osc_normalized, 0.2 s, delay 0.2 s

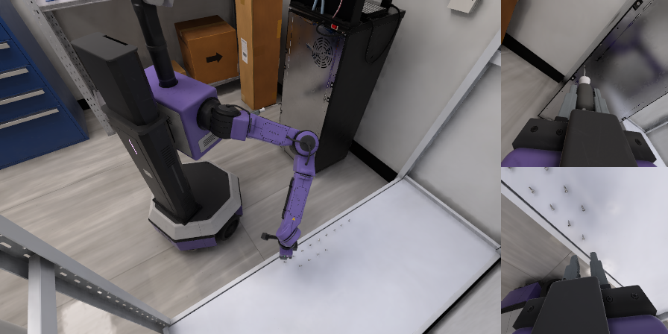R -15 -584 262, 0 0 -100, -84 -54 0, 23. L 585 3 397, 92 -39 -1, -33 -80 50, 29. Base. Camera -403 -727 1312, 51 41 -76, 60 -80 -3

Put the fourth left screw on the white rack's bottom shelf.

[0.000, 0.000, 0.000, 0.000, 0.000, 0.000, 0.51, 0.000, 0.000, 0.000, 0.570, -0.242, 0.006, 0.58, 0.000, 0.000, 0.000]
